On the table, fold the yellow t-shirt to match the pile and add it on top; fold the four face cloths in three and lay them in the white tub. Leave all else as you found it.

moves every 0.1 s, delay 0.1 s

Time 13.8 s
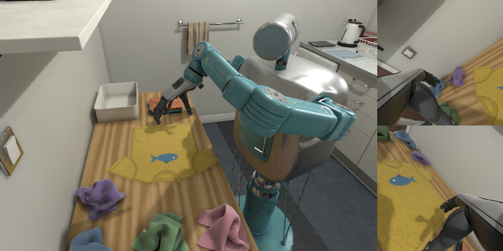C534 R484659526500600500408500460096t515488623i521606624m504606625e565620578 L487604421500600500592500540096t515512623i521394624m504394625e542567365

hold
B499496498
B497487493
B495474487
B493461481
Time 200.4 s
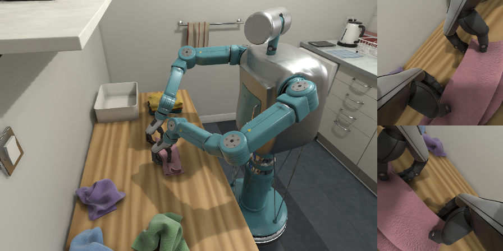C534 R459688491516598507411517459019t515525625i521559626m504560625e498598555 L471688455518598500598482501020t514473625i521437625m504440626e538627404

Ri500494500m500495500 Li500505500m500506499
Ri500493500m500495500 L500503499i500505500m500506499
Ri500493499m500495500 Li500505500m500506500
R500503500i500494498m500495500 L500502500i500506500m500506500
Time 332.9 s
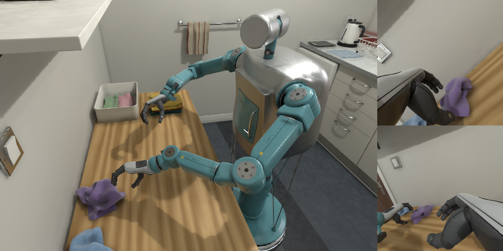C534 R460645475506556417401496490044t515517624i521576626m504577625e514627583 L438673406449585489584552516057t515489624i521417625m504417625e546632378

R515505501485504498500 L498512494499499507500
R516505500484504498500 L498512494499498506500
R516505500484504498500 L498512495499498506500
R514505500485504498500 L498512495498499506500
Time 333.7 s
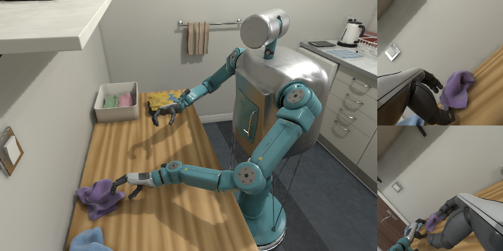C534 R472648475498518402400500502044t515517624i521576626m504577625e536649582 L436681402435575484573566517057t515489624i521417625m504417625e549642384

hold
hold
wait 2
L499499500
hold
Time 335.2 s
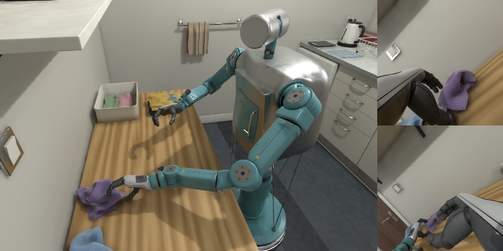C534 R472648475498518402400500502044t515517624i521576626m504577625e537649582 L432683400432572484570569517060t515491624i521416625m504416625e547643388

L491500499
L493500498
L495500499
L497500499
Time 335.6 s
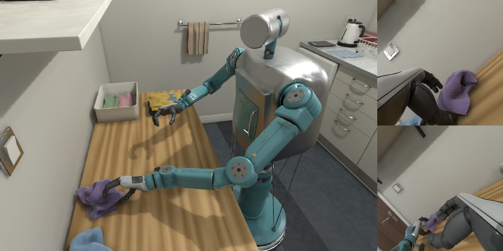C534 R472648475498518402400500502044t515517624i521576626m504577625e537649582 L428683400432572484570569517060t515491624i521416625m504416625e544642391

hold
hold
hold
L500499502t500495500i500505500m500505500
L500498503499500500500
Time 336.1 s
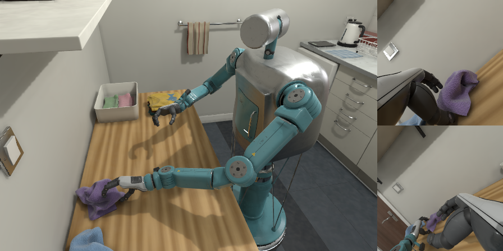C534 R472648475498518402400500502044t515517624i521576626m504577625e537649582 L428683400432572484570570517060t515491624i521416625m504416625e544642392

L499498503t500495500i500505500m500505500
L499498503t500496500i500505500m500505500
L500497503t500496500i500505500m500505500
L502497503t500496500i500505500m500505500
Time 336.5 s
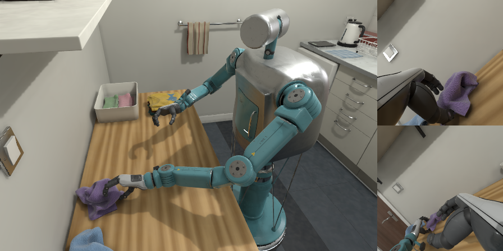C534 R472648475498518402400500502044t515517624i521576626m504577625e537649582 L428682401432572484570570517047t515485625i521423625m504423625e543642392

L503497502t500496500i500505500m500505500
L502497502t500496500i500505500m500505500
L502496502t500496500i500505500m500505500
L502496502t500495500i500505500m500505500
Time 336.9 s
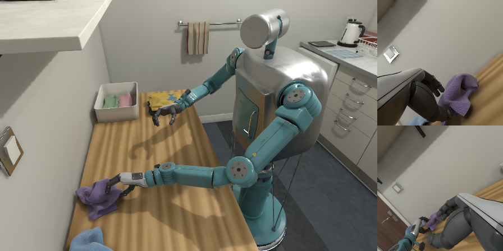C534 R472648475498518402400500502044t515517624i521576626m504577625e537649582 L429680402432572484570570516036t515480625i521429625m504429625e544642391

L503498501t500495500i500505500m500505500
L503499502t500495500i500505500m500505500e500497496
L503499501t500495500i500505500m500505500e500497497
L503498501t500495500i500505500m500505500e501499498
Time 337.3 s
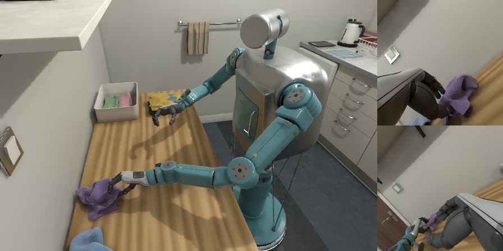C534 R472648475498518402400500502044t515517624i521576626m504577625e537649582 L430679403432572484570570516024t515475625i521435625m504436625e545642389

L503500501t500495500i500505500m500505500e502501498
L503500501t500495500i500505500m500505500
L503499501t500494500i500505500m500505500
R500500500 L503498502t500494500i500506500m500505500
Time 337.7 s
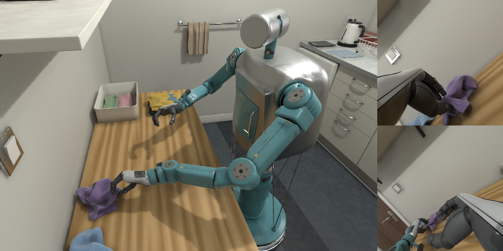C534 R472648475498518402400500502044t515517624i521576626m504577625e537649582 L431679403432572484570570517012t515469625i521441626m504442625e546641388

L503499501t500494500i500506500m500505500
L503499501t500494500i500506500m500505500
Lt500493499i500507499m500506499
Lt500492499i500508498m500506499
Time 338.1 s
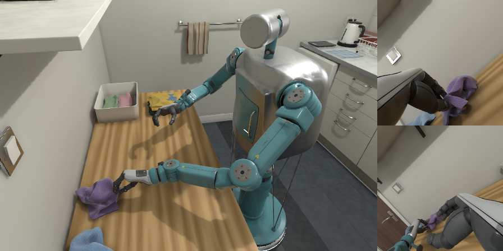C534 R472648475498518402400500502044t515517624i521576626m504577625e537649582 L432678404432572484570570517003t515465626i522446627m504447626e547642387

Lt500494498i499505498m500502499
Lt501478493i498514495m501506497
Lt503463484i497523489m501511494
Lt506453475i496529484m501515492
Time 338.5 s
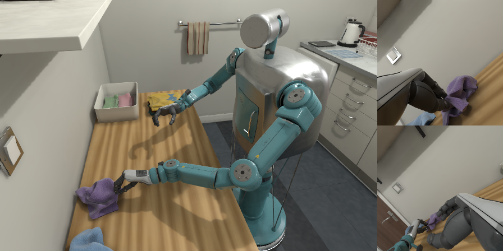C534 R472648475498518402400500502044t515517624i521576626m504577625e537649582 L432679404432572484570570517001t516465626i521449626m504449626e547642387

Lm501514492
Lt505455475i496530483
hold
hold
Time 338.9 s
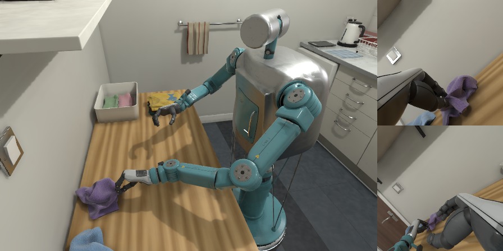C534 R472648475498518402400500502044t515517624i521576626m504577625e537649582 L432678404432572484570570517000t516462626i522448626m505460620e547642387

hold
L500499500
L501492501500499498500
L502482501501498497500
L503472502502498495500t505456475
L504466503502498493500
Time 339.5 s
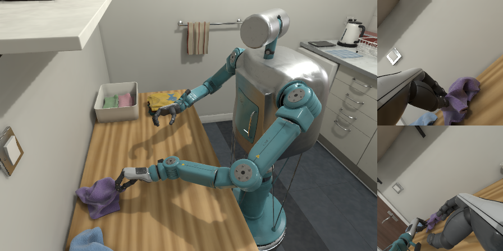C534 R472648475498517402400500502044t515517624i521576626m504577625e537649582 L433675404434573483571568518000t516462625i522448626m505460620e547640385

L505462504502496493500e493480487
L507463505502495493500e492481490
L508463505503493493500e490483495
L508462506503492493500i495531483e488484500
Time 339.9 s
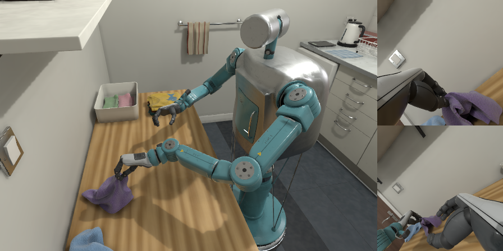C534 R472648475498517402400500502044t515517624i521576626m504577625e537649582 L436660406442580482576560524000t516462625i522448626m505460620e544633380

L509461508503492494500e487483503
L510462509503492494500
L510462509503491493500m500504498
L510464509503491493500
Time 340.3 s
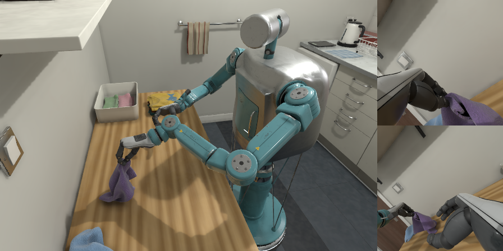C534 R472648475498517402400500502044t515517624i521576626m504577625e537649582 L440643409452585480578552536000t516462625i522448626m505460620e539626381

L511465509503491493500
L512466509503491493500
L511468509503491494500e484479513
L511471509503491494500e485479514
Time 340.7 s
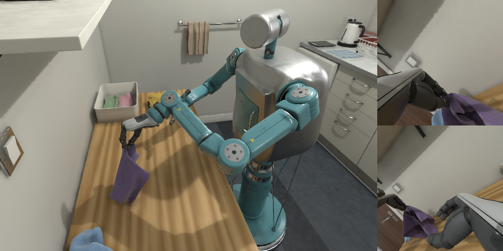C534 R472648475498518402400500502044t515517624i521576626m504577625e537649582 L445629412464591479577542548000t516462625i522449626m505460621e532619386

L512473509503490495500e486481516
L512474509504488496500e487482517
L512475509504488497500e488479515
L511475510504489497500e491457504
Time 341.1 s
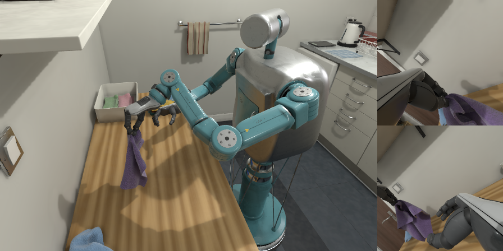C534 R472648475498517402400500502044t515517624i521576626m504577625e537649582 L451617416474594479571534562000t515462625i522449626m505460621e526611393

L512476510504489497500e496433496
L514476508504488496500e502430497
L515478507505488496500e504439505
L514479509505488496500e506449510
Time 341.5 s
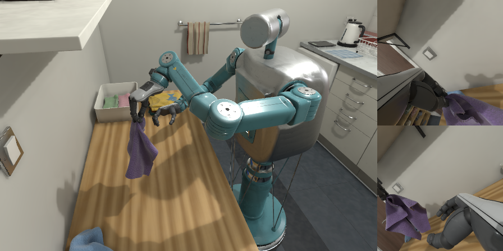C534 R472648475498517402400500502044t515517624i521576626m504577625e537649582 L457607420481596480561527574000t515462625i522449626m505460621e524587393

Re500500500 L514479510505488497500e506455514
L514480510505489497500e506461517
L514482510505489496500e509465516
L515483510505489496500e509467518
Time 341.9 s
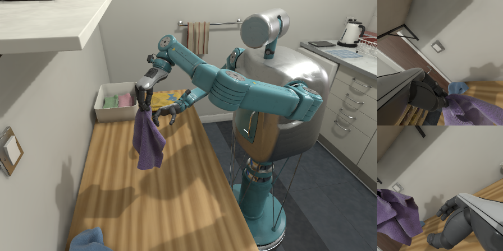C534 R472648475498517402400500502044t515517624i521576626m504577625e537649582 L463598424488598484548519586000t515462625i522449626m505460621e527568398

L516484510505488497500e509471518
L515486510504489497500e509475518
L511489508503491497500e508482515
L508493506503494498500t506456475e505489510
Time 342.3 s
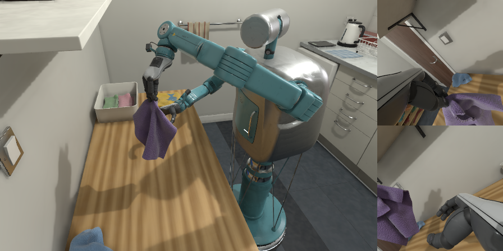C534 R472648475498517402400500502044t515517624i521576626m504577625e537649582 L470591429495599489533512594000t515462625i522449626m505460621e531555406

L504497503e502495505
hold
L500500500
hold
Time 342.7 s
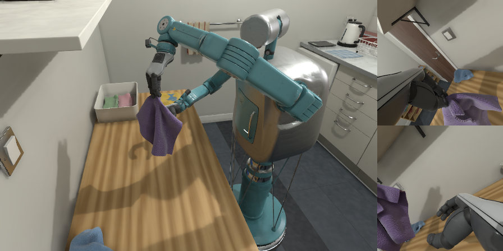C534 R472648475498517402400500502044t515517624i521576626m504577625e537649582 L472589430497600492528509596000t515462625i522449626m505460621e533552409

hold
hold
L501501500
hold
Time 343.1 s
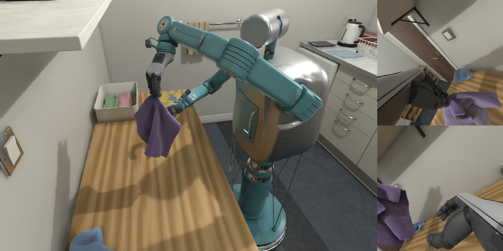C534 R472648475498518402400500502044t515517624i521576626m504577625e537649582 L472589430497600492528509596000t515462625i522449626m505460621e533552408

hold
hold
hold
hold
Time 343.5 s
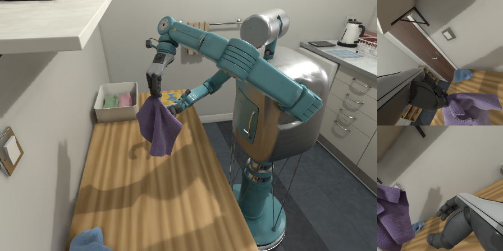C534 R472648475498518402400500502044t515517624i521576626m504577625e537649582 L472590430498600492528509596000t515462625i522449626m505460621e533552408

hold
hold
hold
hold
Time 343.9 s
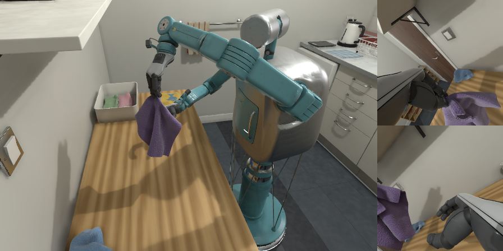C534 R472648475498518402400500502044t515517624i521576626m504577625e537649582 L472590430498600492528509596000t515462625i522449626m505460621e533552408

hold
hold
hold
hold
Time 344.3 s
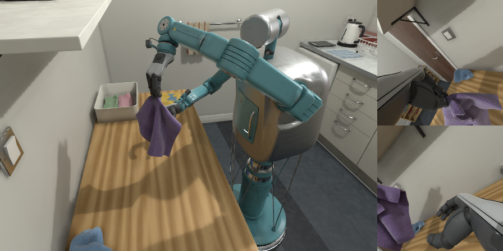C534 R472648475498518402400500502044t515517624i521576626m504577625e537649582 L472590430498600492528509596000t515462625i522449626m505460621e533552408

hold
hold
hold
hold
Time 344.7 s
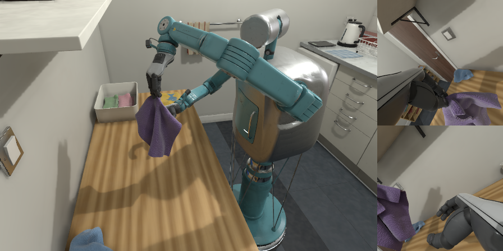C534 R472648475498518402400500502044t515517624i521576626m504577625e537649582 L472590430498600492528509596000t515462625i522449626m505460621e533552408

hold
hold
hold
hold
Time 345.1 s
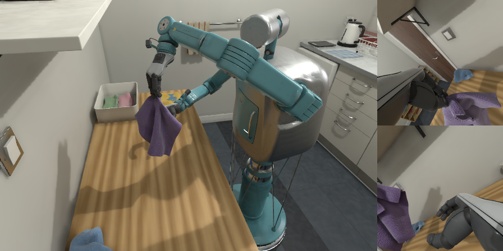C534 R472648475498518402400500502044t515517624i521576626m504577625e537649582 L472590430498600492528509596000t515462625i522449626m505460621e533552408

hold
hold
hold
hold
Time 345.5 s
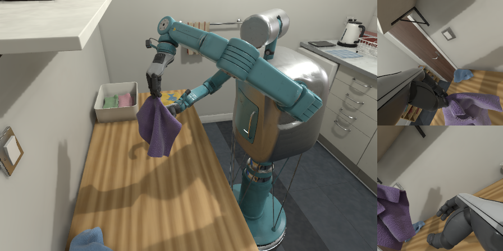C534 R472648475498518402400500502044t515517624i521576626m504577625e537649582 L472590430498600492528509596000t515462625i522449626m505460621e533552408

hold
hold
hold
hold
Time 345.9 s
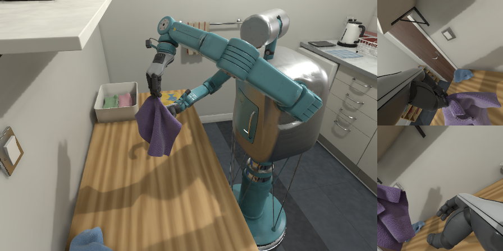C534 R472648475498518402400500502044t515517624i521576626m504577625e537649582 L472590430498600492528509596000t515462625i522449626m505460621e533552408

hold
hold
hold
hold
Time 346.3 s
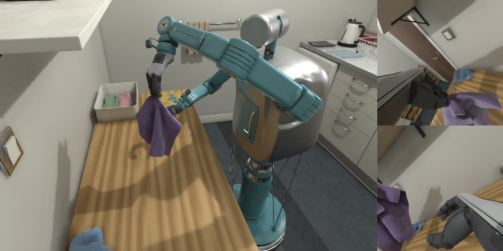C534 R472648475498518402400500502044t515517624i521576626m504577625e537649582 L472590430498600492528509596000t515462625i522449626m505460621e533552408

hold
hold
hold
hold
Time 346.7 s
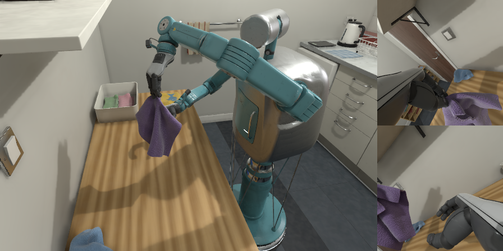C534 R472648475498518402400500502044t515517624i521576626m504577625e537649582 L472590430498600492528509596000t515462625i522449626m505460621e533552408

hold
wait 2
R500499498498499500500 L500498500500502500500
R499499497497498500500 L500495500500506500500e506492497
R499499495496497499500 L500493499500510500500e510487495
